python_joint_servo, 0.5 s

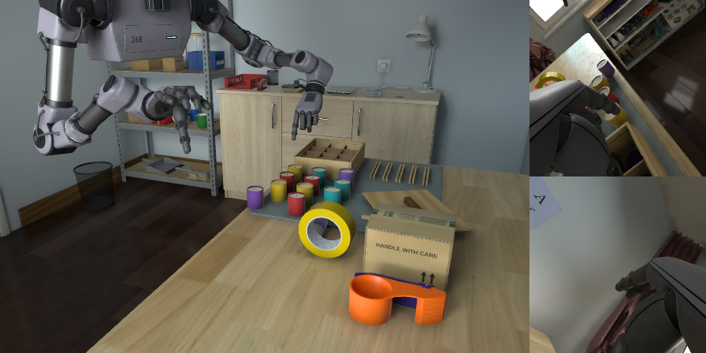R joints -17 9 140 146 36 -149, 476 -245 296, 80 -29 -53, 53 -7 84, 96, tips 15 -12 123, 26 105 124, 5 106 125, -16 106 122, -40 102 103. L joints -13 61 118 90 -70 -60, 352 366 135, 0 0 -100, -19 98 0, 72, tips 15 12 123, 26 -105 124, 5 -44 74, -11 -40 66, -27 -37 59. Torso joints 459. Base. Camera 1097 -822 496, -57 74 -35, 80 60 -2
right.servo_j([-0.298, 0.157, 2.449, 2.546, 0.627, -2.605])
right.gripper.move(0.096)
right.move_thumb(0.015, -0.012, 0.123)
right.move_index(0.026, 0.105, 0.124)
right.move_middle(0.005, 0.106, 0.125)
right.move_ring(-0.016, 0.106, 0.122)
right.move_little(-0.040, 0.102, 0.103)
left.servo_j([-0.233, 1.072, 2.054, 1.576, -1.228, -1.050])
left.gripper.move(0.072)
left.move_thumb(0.015, 0.012, 0.123)
left.move_index(0.026, -0.105, 0.124)
left.move_middle(0.005, -0.044, 0.074)
left.move_ring(-0.011, -0.040, 0.066)
left.move_little(-0.027, -0.037, 0.059)
torso.move(0.459)
base.move(0.000, 0.000, 0.000)

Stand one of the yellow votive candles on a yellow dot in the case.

right.servo_j([-0.295, 0.150, 2.446, 2.548, 0.623, -2.611])
left.servo_j([-0.228, 1.073, 2.050, 1.577, -1.229, -1.052])
left.move_thumb(0.016, 0.012, 0.124)
left.move_index(0.026, -0.104, 0.124)
left.move_middle(0.005, -0.043, 0.074)
left.move_ring(-0.012, -0.041, 0.065)
left.move_little(-0.027, -0.038, 0.059)
base.move(-0.075, -0.103, -0.045)
